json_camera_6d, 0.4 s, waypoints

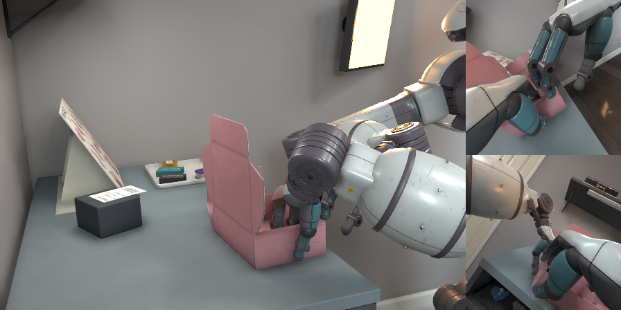R 200 121 991, -48 87 -12, -70 -47 -53, 55, tips 22 20 153, 30 96 155, 6 96 154. L 121 179 975, 3 95 31, 34 28 -90, 3, tips 21 -48 151, 29 -72 154, 5 -71 152. Base. Camera 1283, -5 -97 -22
{"right": {"position": [0.200, 0.121, 0.991], "rotation": [0.520, 0.172, -0.836, -0.703, -0.469, -0.534], "gripper": 0.055, "thumb": [0.022, 0.020, 0.153], "index": [0.030, 0.096, 0.155], "middle": [0.006, 0.096, 0.154]}, "left": {"position": [0.121, 0.179, 0.975], "rotation": [0.939, -0.129, 0.318, 0.342, 0.281, -0.897], "gripper": 0.003, "thumb": [0.021, -0.048, 0.151], "index": [0.029, -0.072, 0.154], "middle": [0.005, -0.071, 0.152]}, "base": [0.000, 0.000, 0.000]}

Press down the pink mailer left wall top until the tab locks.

{"right": {"position": [0.201, 0.136, 0.993], "rotation": [0.525, 0.171, -0.834, -0.701, -0.468, -0.537], "gripper": 0.055, "thumb": [0.021, 0.020, 0.154], "index": [0.030, 0.095, 0.155], "middle": [0.006, 0.095, 0.154]}, "left": {"position": [0.121, 0.179, 0.975], "rotation": [0.939, -0.128, 0.318, 0.342, 0.283, -0.896], "gripper": 0.001, "thumb": [0.022, -0.066, 0.144], "index": [0.030, -0.056, 0.148], "middle": [0.006, -0.058, 0.145]}, "base": [0.000, 0.000, 0.000]}
